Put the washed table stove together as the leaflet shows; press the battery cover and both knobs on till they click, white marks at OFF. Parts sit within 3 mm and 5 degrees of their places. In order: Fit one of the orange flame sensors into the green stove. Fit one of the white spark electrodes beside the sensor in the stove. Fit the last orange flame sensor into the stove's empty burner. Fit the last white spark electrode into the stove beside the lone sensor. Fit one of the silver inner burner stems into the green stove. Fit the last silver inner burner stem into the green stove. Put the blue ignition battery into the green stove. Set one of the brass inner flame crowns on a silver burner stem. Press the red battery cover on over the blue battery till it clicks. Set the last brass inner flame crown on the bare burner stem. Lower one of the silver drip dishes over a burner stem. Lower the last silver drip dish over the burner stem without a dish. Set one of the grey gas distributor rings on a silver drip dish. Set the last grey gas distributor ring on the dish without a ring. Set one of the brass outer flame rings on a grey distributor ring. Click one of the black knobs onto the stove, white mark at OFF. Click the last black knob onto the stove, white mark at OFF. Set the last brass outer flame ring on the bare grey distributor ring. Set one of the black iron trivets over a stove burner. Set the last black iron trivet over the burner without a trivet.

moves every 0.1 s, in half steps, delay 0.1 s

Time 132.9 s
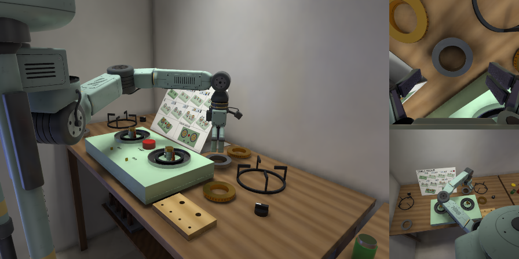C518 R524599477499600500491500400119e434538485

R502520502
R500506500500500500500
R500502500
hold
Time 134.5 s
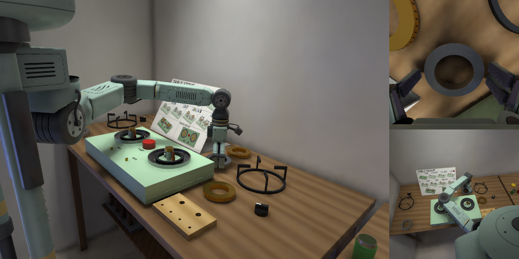C518 R525612477500600500491500400119e435545486

hold
R500500500500500500460
R500500500500500500460
R500500500500500500460
R500500500500500500460
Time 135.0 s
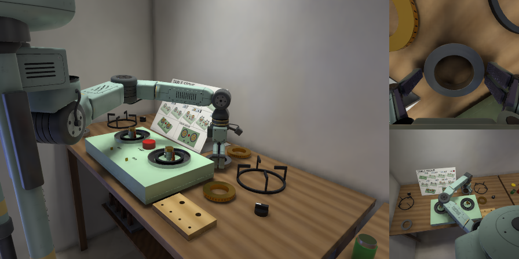C518 R525612477500600500490500400113e435545486

R500500500500500500460
R500500500500500500490
R500490500500500500490
R498476500500500500490
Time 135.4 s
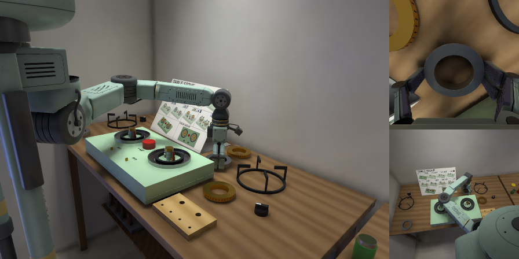C518 R525612477500600500491500400105e435544486

R496454499
R491436496
R482420489
R466412480
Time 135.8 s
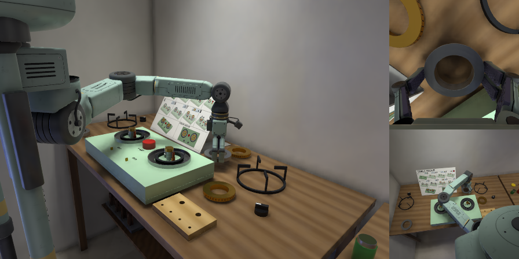C518 R524603477500600500491500400104e434540486

R447416469
R430428462
R417446457
R412464451
